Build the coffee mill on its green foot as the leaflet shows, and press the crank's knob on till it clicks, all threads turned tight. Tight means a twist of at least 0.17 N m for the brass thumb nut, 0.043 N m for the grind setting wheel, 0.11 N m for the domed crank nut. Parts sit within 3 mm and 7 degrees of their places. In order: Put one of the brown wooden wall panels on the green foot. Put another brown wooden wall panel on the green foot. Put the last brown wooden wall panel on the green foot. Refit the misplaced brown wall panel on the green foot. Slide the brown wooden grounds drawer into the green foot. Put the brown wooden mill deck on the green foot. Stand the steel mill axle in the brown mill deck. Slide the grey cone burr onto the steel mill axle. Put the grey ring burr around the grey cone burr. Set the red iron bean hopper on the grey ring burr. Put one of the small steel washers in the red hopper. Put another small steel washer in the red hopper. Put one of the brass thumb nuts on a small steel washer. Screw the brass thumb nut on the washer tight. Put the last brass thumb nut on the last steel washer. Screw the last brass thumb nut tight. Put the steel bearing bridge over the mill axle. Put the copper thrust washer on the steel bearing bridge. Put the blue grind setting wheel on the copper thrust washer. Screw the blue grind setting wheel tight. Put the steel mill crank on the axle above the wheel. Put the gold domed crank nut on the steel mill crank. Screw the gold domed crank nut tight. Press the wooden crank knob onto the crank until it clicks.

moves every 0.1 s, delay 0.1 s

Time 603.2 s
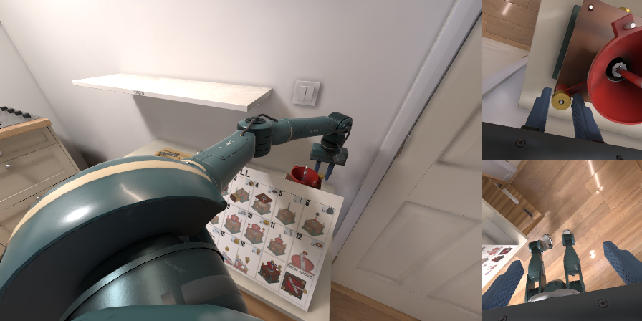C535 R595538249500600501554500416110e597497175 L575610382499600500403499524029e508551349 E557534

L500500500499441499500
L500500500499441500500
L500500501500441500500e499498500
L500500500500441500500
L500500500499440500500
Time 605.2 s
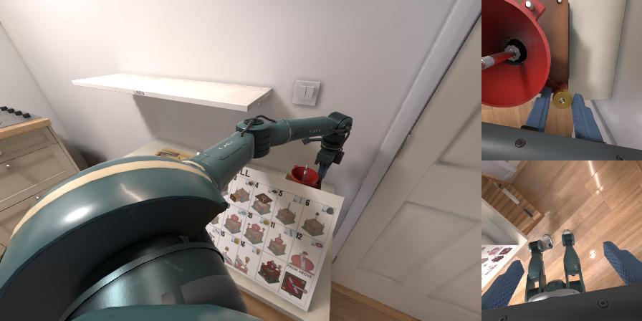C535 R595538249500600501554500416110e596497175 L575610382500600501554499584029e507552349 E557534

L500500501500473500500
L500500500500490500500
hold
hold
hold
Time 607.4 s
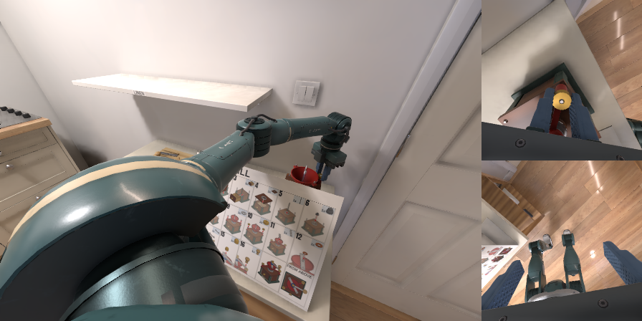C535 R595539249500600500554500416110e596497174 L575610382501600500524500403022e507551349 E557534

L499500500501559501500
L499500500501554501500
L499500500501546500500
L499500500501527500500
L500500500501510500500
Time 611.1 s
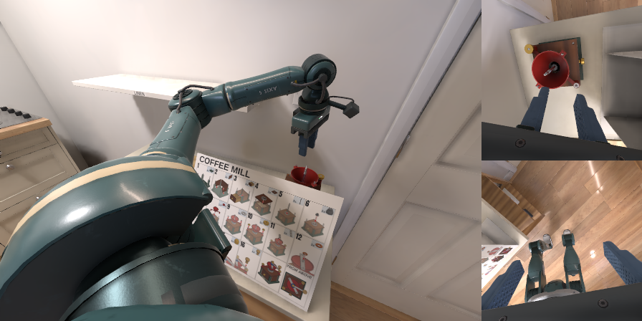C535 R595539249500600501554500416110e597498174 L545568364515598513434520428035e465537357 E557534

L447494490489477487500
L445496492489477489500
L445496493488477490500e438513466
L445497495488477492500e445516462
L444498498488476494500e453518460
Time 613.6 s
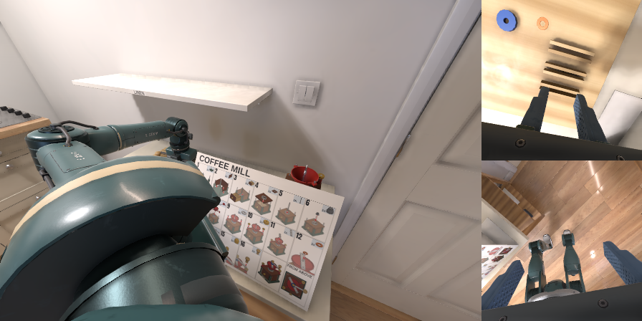C535 R595538249500600501554500416110e597497174 L442620394498600499593501462035e412547329 E557534

L526512550499502498500
L527503549500502498500
L524498540
L519496529
L512497516
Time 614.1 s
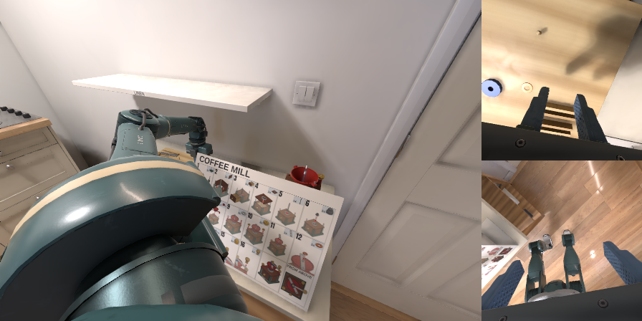C535 R595539249500600501554500416110e597498174 L453626418501600497591498459035e439546350 E557534

hold
hold
hold
B499501500
B497505500
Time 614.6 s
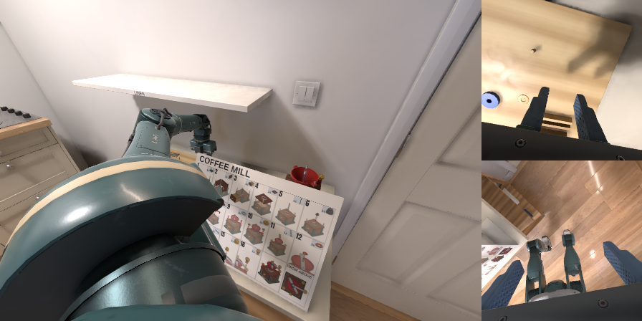C535 R595539249500600501554500416110e597498174 L457625422501600497591498459035e446547353 E557534

B495510500
B492514500
B489519500
B486523500
B484527500
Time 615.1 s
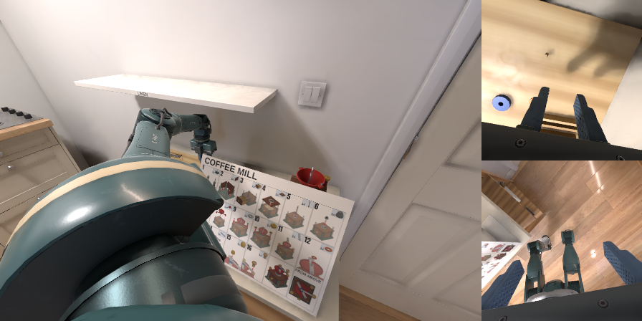C535 R595539249500600501554501416110e596498175 L456625422501600498591498459035e445547353 E557534

B482530500
B481533500
B479535500
B478537500
B478537501
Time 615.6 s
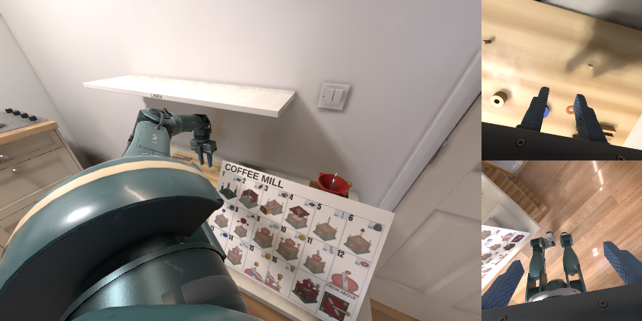C535 R595539249500600501554500416110e596498174 L457625422501600498591498459035e445547353 E557534

B478537501
B479537500
B479536500
B480534500
B481531500
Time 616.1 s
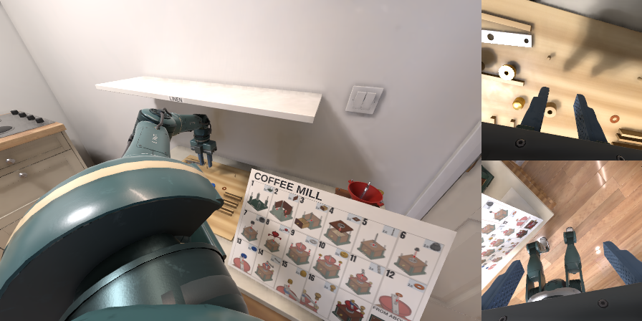C535 R595539249500600500554500416110e597498174 L457625422501600498591498459035e446547353 E557534

B484528500
B486525500
B488521500
B490517500
B493512500
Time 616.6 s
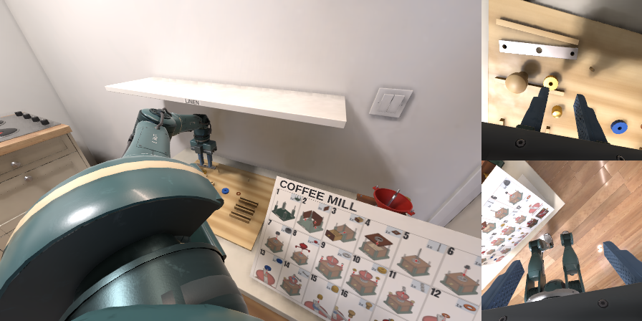C535 R595539249500600500554500416110e597497174 L457625422501600497591498459035e446547352 E557534

B496507500
hold
hold
L501508499
L501516498501500501500
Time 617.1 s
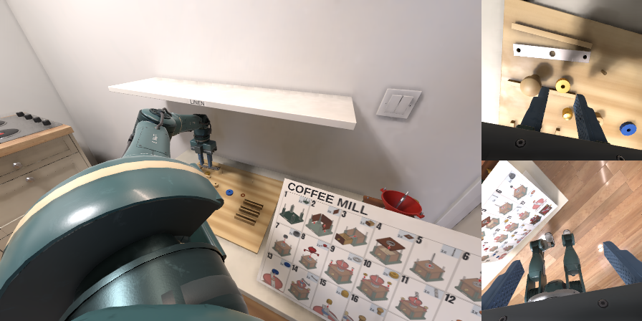C535 R595539249500600500554500416110e597497174 L457625422501600498591498459035e446547353 E557534

L501519498
L501517498501501501500
L501515499501501501500
L501514499
L500512500
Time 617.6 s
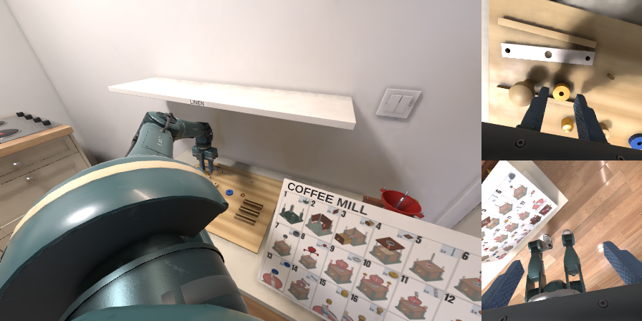C535 R595539249500600501554500416110e597498174 L457634421499600499591500458035e448549353 E557534

L500509500
L500505500
hold
hold
L500500500500500500465
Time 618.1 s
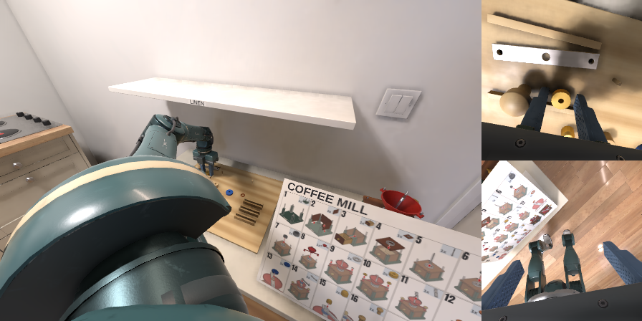C535 R595539249500600501554500416110e597498174 L457638421499600499591500458035e450551354 E557534

hold
hold
hold
hold
hold
L500490500
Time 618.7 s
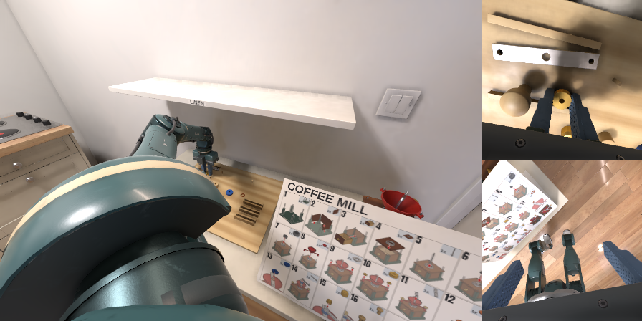C535 R595539249500600501554500416110e597498174 L457638421499600499591500458022e450551354 E557534

L499480497500497500500
L495479486500489500500
L492484474500480500500
L490488467500475500500
L489491463499473499500
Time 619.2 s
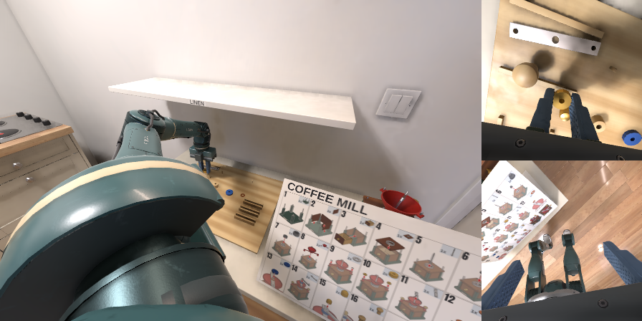C535 R595539249500600500554500416110e597498174 L455630415499600500596501473022e437547349 E557534

L489492463499472499500
L489492465499473500500e467503472
L491494472499479500500
L494496480499485500500
L497498489499492500500
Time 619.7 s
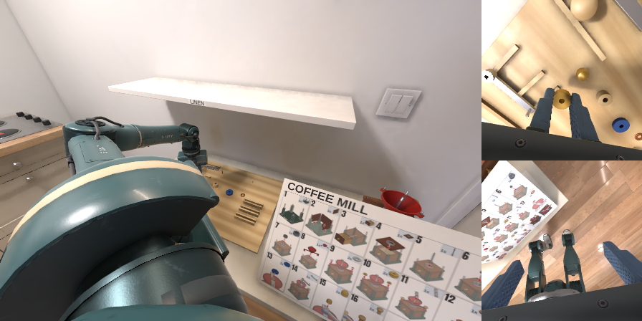C535 R595539249500600500554500416110e597498175 L450626397500600499598500519022e418547334 E557534

L499499496500497500500
L501500500
hold
hold
hold
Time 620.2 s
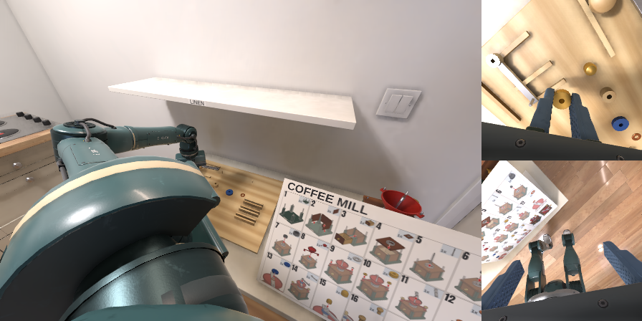C535 R595539249500600500554500416110e597497174 L449625395500600499596501527022e416547332 E557534

L499500500
hold
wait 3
B502496500
B506491500
B509485500
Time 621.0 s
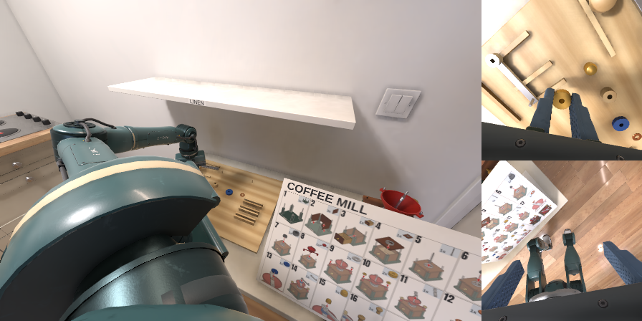C535 R595538249500600500554500416110e597497174 L449626395500600499596500526022e415547332 E557534

B512481500
B514476500
B516473500
B518469500
B520467499
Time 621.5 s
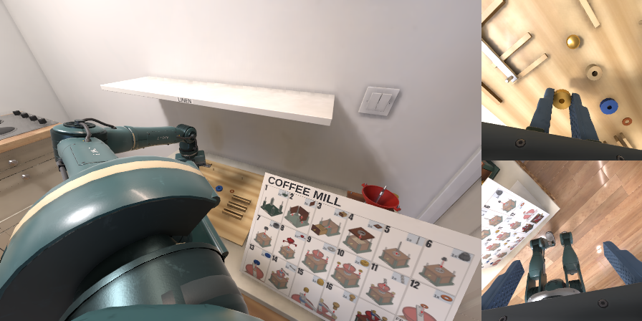C535 R595539249500600500554500416110e595497175 L449625395500600499596501526022e414547333 E557534

B521465499
B522464500
B522462500
L500500500 B522462500
B522463500
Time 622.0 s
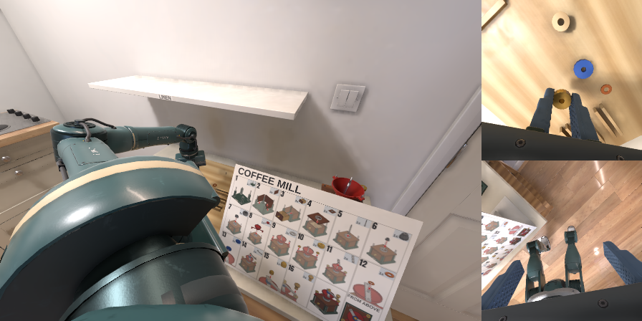C535 R595539249500600500554500416110e594497176 L449625395500600499596501526022e413547333 E557534

B522465500
B521467500
B519469500
B516472499
B514475499
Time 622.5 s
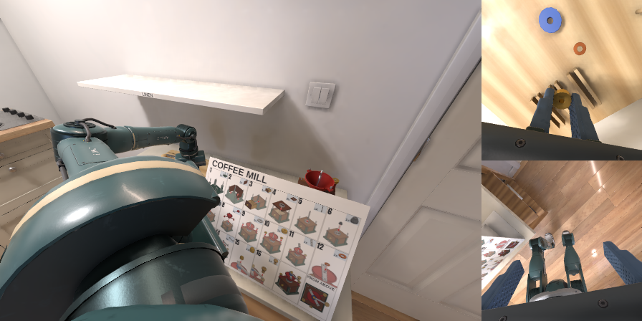C535 R595539249500600501554500416110e595497175 L449625395500600499596501526022e414547333 E557534

B512480500
B510484500
B507489500
B504494500
hold
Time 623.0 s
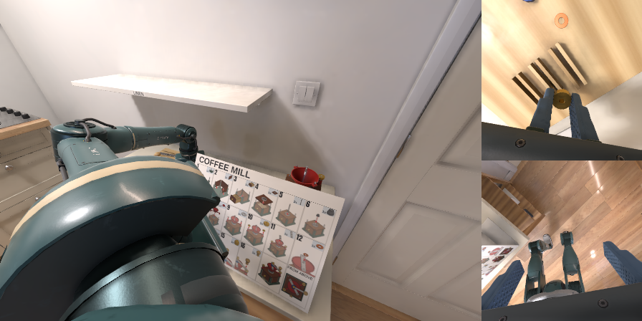C535 R595539249500600501554501416110e596497175 L449625395500600499596501526022e415547333 E557534

hold
hold
hold
hold
L494493491501498500500
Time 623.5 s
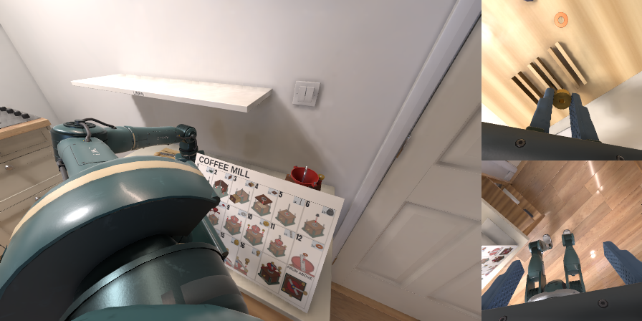C535 R595539249500600501554500416110e597497175 L449625395500600499596501526022e415547332 E557534

L488485481503496500500
L485473475506491499500
L487462476509488498500e472498457
L492454483511488498500e477498460
L499450492512491497500e485499470
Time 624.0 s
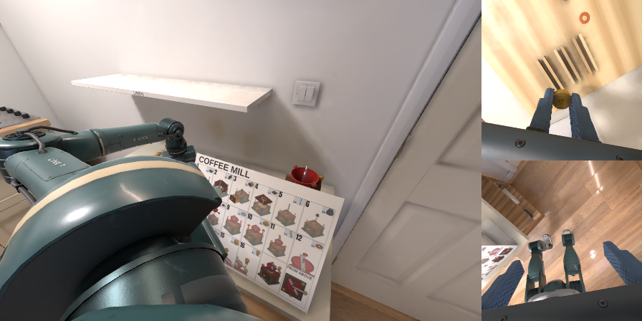C535 R595539249500600500554500416110e597497175 L443612385501599510592495540022e405546318 E557534

L507448500513495496500e491499480
L515447504513498496500e495500489
L523449505512499496500e500500500
L530453504511499495500e502500506
L536458500510498495500e505499512
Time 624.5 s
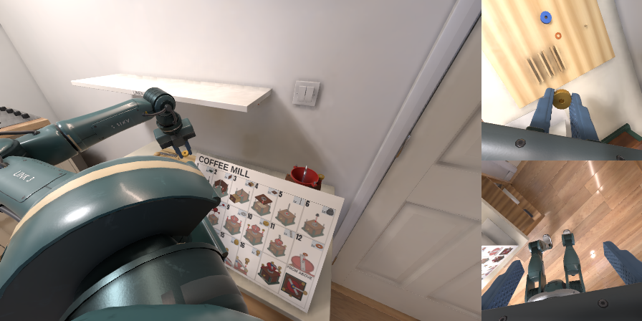C535 R595538249500600501554500416110e597498175 L450584385506594533588479543022e401545308 E557534

L541463494508497494500e507500516
L545469489506496493500e508499519
L547476485504494492500e511499522
L549481482502493492500e514499527
L550485480501493491500e519498530
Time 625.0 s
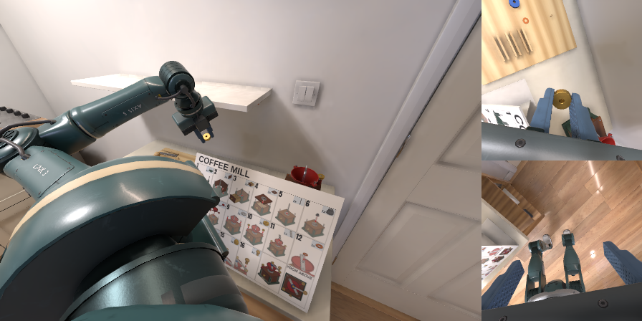C535 R595538249500600500554500416110e597497175 L473567380513588546580463547022e405545317 E557534

L551491479500493492500
L551495478498493493500
L551501479495493495500
L551507480493493496500
L550514482492494498500
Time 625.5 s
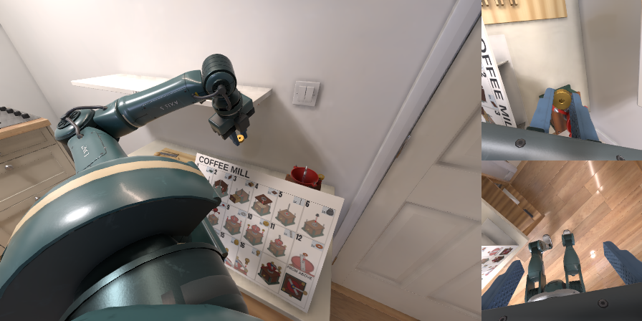C535 R595539249500600500554500416110e597497175 L501564369517588545569456558022e419542336 E557534

L549520484490495500500
L546527488487494502500
L543533492485493503500
L539538497483490504500
L534540503482487504500e539508512
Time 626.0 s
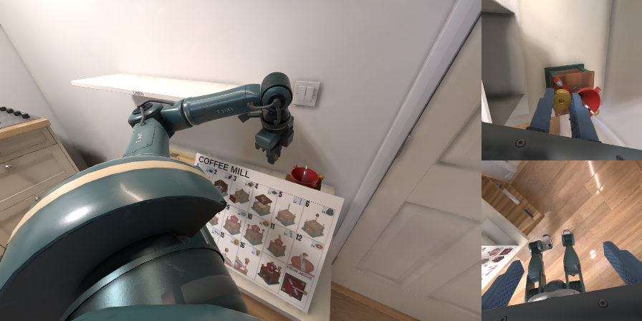C535 R595539249500600500554500416110e596497174 L526578363510596526561473574022e446544353 E557534

L527541509482483504500e533508508
L519540513484482503500e527508505
L511534511489486502500e516510502
L504524506495492501500
L500513502
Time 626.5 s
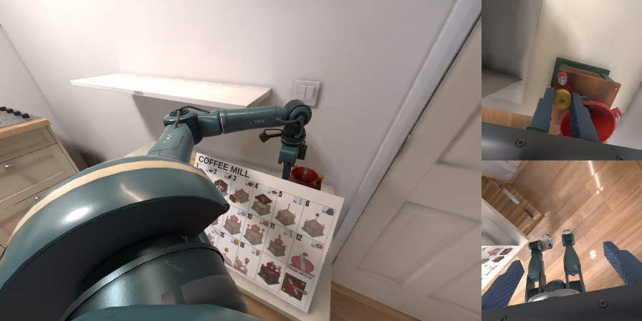C535 R595538249500600501554500416110e596498174 L537598367500600500539500592022e462549357 E557534

hold
hold
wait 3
L501499500
hold
hold
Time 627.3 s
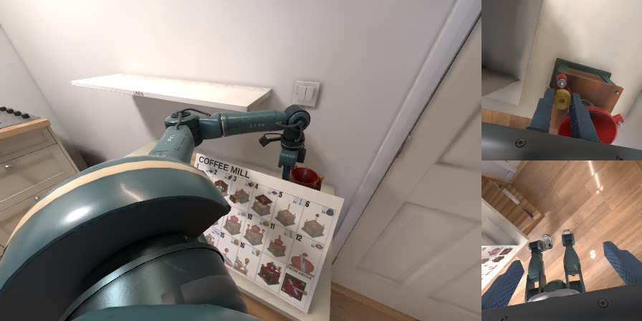C535 R595539249500600501554500416110e597498174 L537600368500600500538500593022e463550357 E557534

hold
L499506500
L498512501500500501500
L498514501
L500512500
L500511500
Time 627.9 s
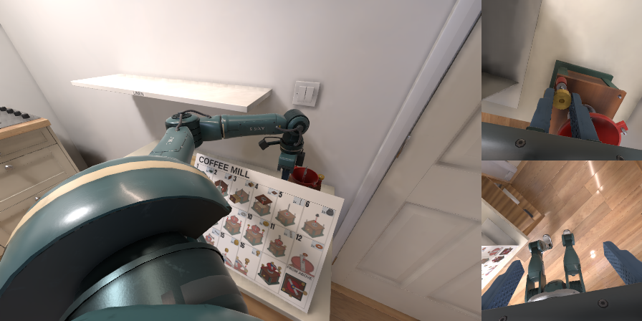C535 R595539249500600500554500416110e597497174 L537604368499600500538500593022e463551357 E557534

L500510500
L500506500
hold
hold
hold
L500503500
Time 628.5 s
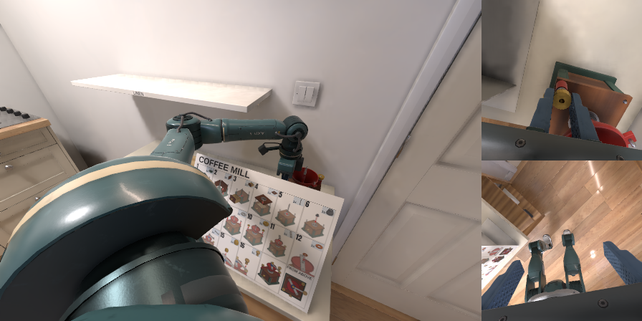C535 R595539249500600501554500416110e597498174 L537608368500600500538500593022e463552357 E557534

L499505500
L499504500
hold
hold
L499500500500517501500
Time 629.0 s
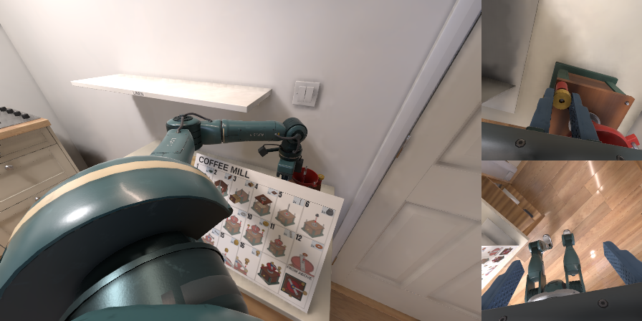C535 R595539249500600501554500416110e597497175 L537609368500600500538500593022e463552357 E557534

L499500500500536501500
L499500500500548500500
L499500500501552500500
L499500500501554500500
L499500500501555500500e498497500
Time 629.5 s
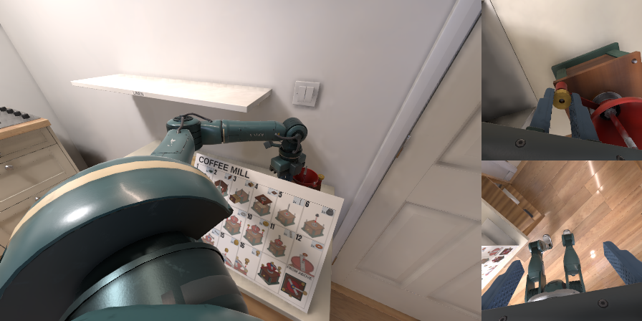C535 R595539249500600501554500416110e596498174 L537609368500600500590500543022e463553357 E557534

L499500500501556500500
L499500500501556500500
L499500500501555500500
L499500500501555500500
L499500500501555500500
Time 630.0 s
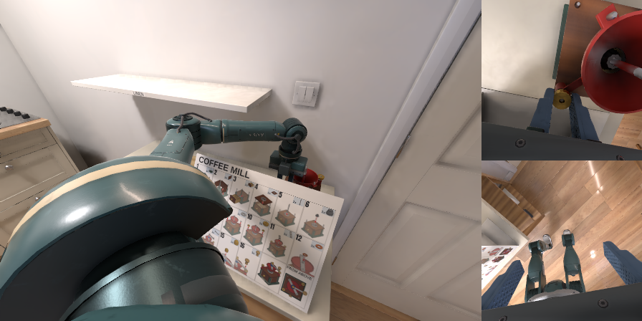C535 R595539249500600500554500416110e597498174 L537609368500600500584500445022e462552357 E557534

L499500500501556500500
L499500500501556500500e497497500
L499500500501555500500
L499500500501555500500
L499500500501555500500
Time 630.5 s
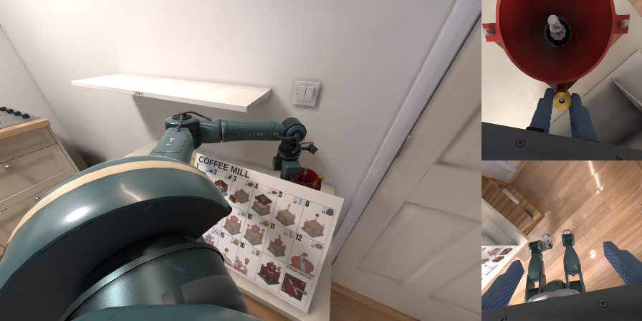C535 R595539249500600500554500416110e596497174 L537609368501600500497500400022e462551357 E557534

L499500501501556500500
L499500501501556500500
L499500501501555500500e499497500
L499500501501555500500
L499500501501555500500
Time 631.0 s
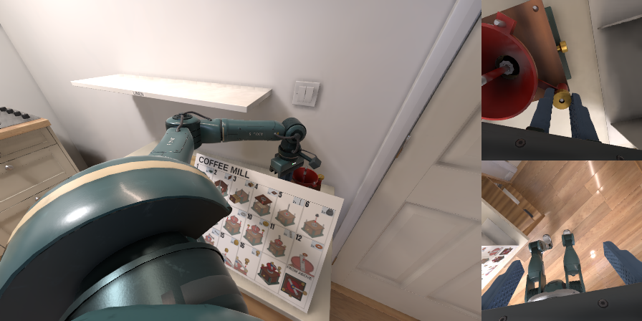C535 R595539249500600501554500416110e596498174 L537610368500600499413500451022e462552357 E557534

L499500501501555499500
L499500500501555499500
L499500500501555499500
L499500500501556500500
L499500500501555500500e501495501
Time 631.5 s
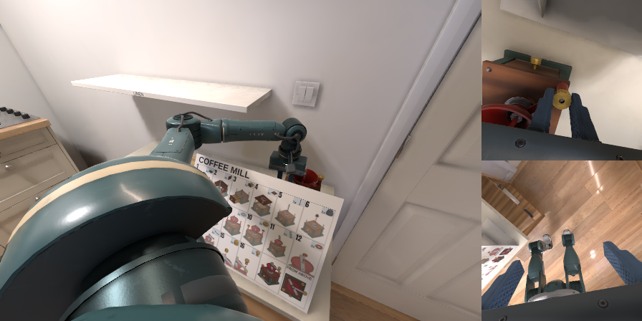C535 R595539249500600500554500416110e597498174 L537610368500600499413500548022e463552357 E557534

L499500500501550500500
L499500500501542500510
L499500500500526500507
hold
hold
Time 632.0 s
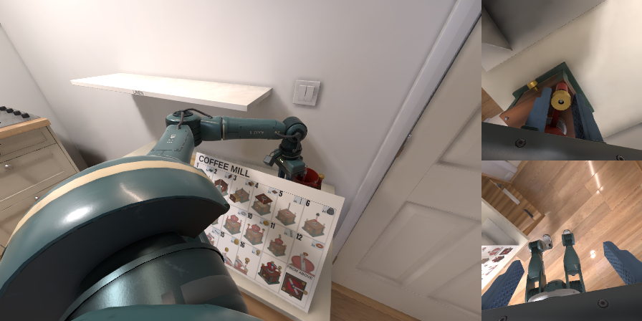C535 R595538249500600501554500416110e596497175 L537609368500600499466501594029e463549357 E557534

hold
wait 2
L500500500501481500500
L500500500501462500500
L500500500500450501500
L500500500499444501500
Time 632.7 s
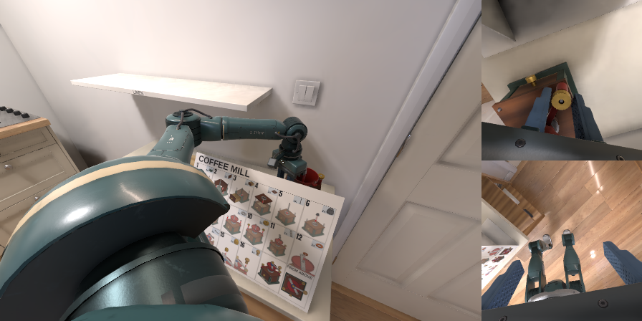C535 R595538249500600500554500416110e596497175 L537609368500600500441500581029e463550357 E557534

L500500500500441500500
L500500500500440500500
L500500500499440500500
L500500500499441500500
L500500500500441500500e500498500
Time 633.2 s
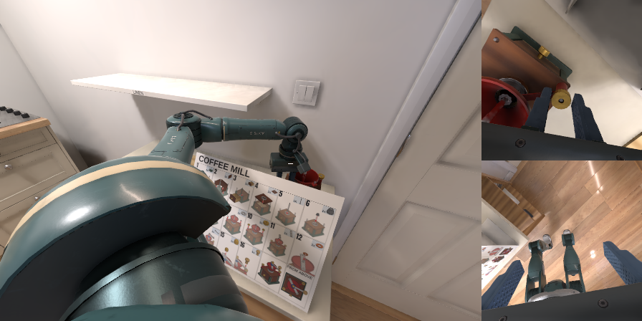C535 R595538249500600501554500416110e596497175 L537609368499600499401499487029e463551357 E557534

L500500500500441500500
L500500500499441500500
L500501500499441500500
L501500500499440500500
L500500500500440500500
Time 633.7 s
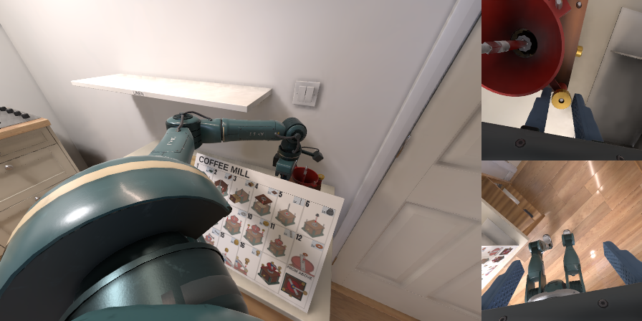C535 R595539249500600500554500416110e597497174 L537609368500600499465499406029e463551357 E557534

L500500500500441500500e499498500
L500499500499441500500
L500499500499441500500
L500501500499441500500
L500500500499441500500
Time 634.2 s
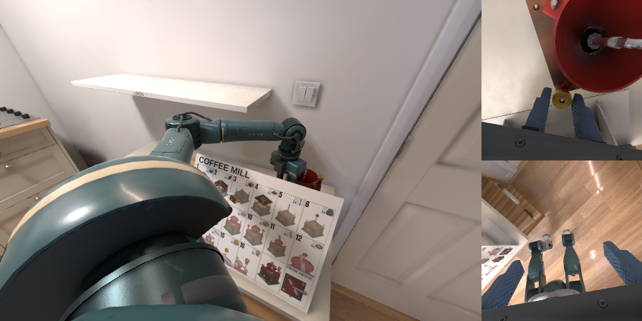C535 R595539249500600501554500416110e597498174 L537610368501600500568499427029e462552357 E557534

L500500500499441500500
L500500500499441501500
L500500500500440501500e503497501
L500500500500440500500
L500500500499442500500
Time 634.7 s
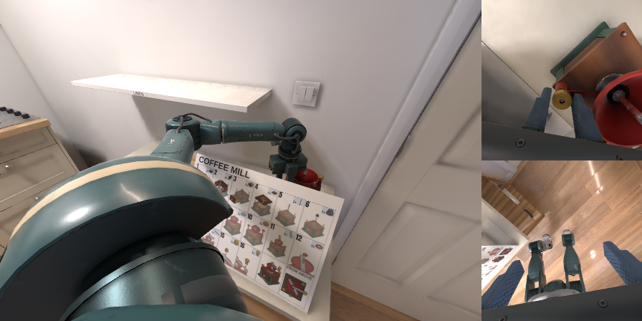C535 R595539249500600500554500416110e597497174 L537609368500600500596500527029e462552357 E557534

L500500500499447500500
L500500500499454500471
L500500500500472500500
hold
hold
